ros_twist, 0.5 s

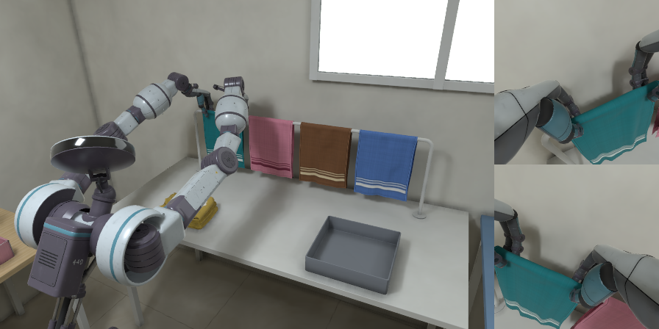R 1081 -13 1171, 10 21 -97, 99 -1 10, 11, tips 21 42 154, 30 75 156, 5 73 155. L 1082 174 1167, 10 -21 -97, -99 0 -11, 7, tips 21 -43 154, 30 -73 154, 5 -68 156. Base. Camera -558 -940 1816, 79 43 -44, 46 -89 -4

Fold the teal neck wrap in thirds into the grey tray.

right_twist: {linear: {x: -0.001, y: 0.000, z: 0.009}, angular: {x: 0.00, y: 0.00, z: 0.00}}
right_gripper: {position: 0.000}
right_thumb: {thumb_x: 0.000, thumb_y: 0.000, thumb_z: 0.000}
right_index: {index_x: 0.000, index_y: 0.000, index_z: 0.000}
right_middle: {middle_x: 0.000, middle_y: 0.000, middle_z: 0.000}
left_twist: {linear: {x: -0.001, y: 0.001, z: 0.009}, angular: {x: 0.00, y: 0.00, z: 0.00}}
left_gripper: {position: 0.000}
left_thumb: {thumb_x: 0.000, thumb_y: 0.000, thumb_z: 0.000}
left_index: {index_x: 0.000, index_y: 0.000, index_z: 0.000}
left_middle: {middle_x: 0.000, middle_y: 0.000, middle_z: 0.000}
cmd_vel: {linear: {x: 0.000, y: 0.000}, angular: {z: 0.000}}
